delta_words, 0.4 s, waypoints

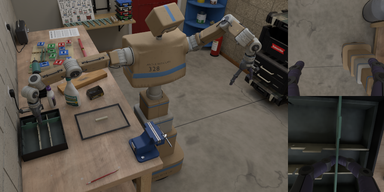R -599 1038 1010, -3 100 6, -40 -7 91, 0, tips 0 -6 145, 0 8 145. L 607 817 1171, 0 100 0, -92 0 -39, 126, tips 0 75 146, 0 -74 147. Base. Camera 1965, 1 63 78, 100 -2 0

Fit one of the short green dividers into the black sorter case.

R right 0 open 1t500519489i500468480 L right 0 tipaway 0 B500500500
